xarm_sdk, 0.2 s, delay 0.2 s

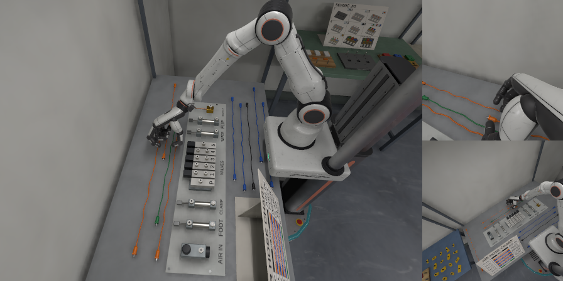R 647 65 79, -6 55 -83, 100 9 -1, 26, tips 23 33 154, 23 100 157, 9 62 106, -14 57 94, -31 56 85. Base. Camera 460 617 903, -2 -60 -80, -100 -5 6
arm.set_servo_cartesian([647.1, 64.9, 79.0, -179.6, -33.6, 95.0])
arm.set_gripper_position(165)
arm.move_thumb(22.9, 33.0, 154.5)
arm.move_index(23.4, 99.7, 156.6)
arm.move_middle(8.6, 61.6, 105.7)
arm.move_ring(-14.0, 57.1, 94.2)
arm.move_little(-30.5, 55.7, 85.0)
base.move(0.0, 0.0, 0.0)

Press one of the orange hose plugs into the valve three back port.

arm.set_servo_cartesian([646.7, 64.9, 33.6, -179.7, -33.0, 94.1])
arm.move_thumb(22.9, 33.0, 154.4)
arm.move_index(23.5, 99.8, 155.8)
arm.move_middle(8.5, 61.6, 105.8)
arm.move_ring(-14.1, 57.9, 93.8)
arm.move_little(-30.2, 55.8, 85.0)
base.move(-0.1, 0.1, 0.0)
